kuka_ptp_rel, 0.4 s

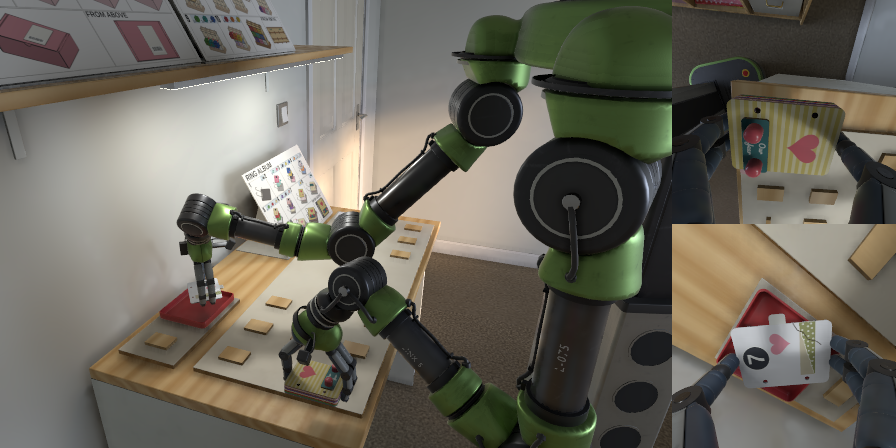R joints 1 35 69 -35 -85 -118, 698 -293 898, -1 1 -100, -42 91 2, 98, tips 0 -58 146, 12 57 147, -12 57 147. L joints -35 -10 132 -12 -84 -164, 383 36 914, 0 0 -100, 96 -28 0, 97, tips 0 58 146, 12 -57 147, -12 -57 147. Torso joints 623. Base. Camera 323 684 1515, 4 -91 -40, -100 -5 1

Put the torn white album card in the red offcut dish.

R: PTP_REL {A1 0.26, A2 1.60, A3 -2.96, A4 -0.02, A5 1.26, A6 0.58}
R: GRIP(83.2)
L: GRIP(82.6)
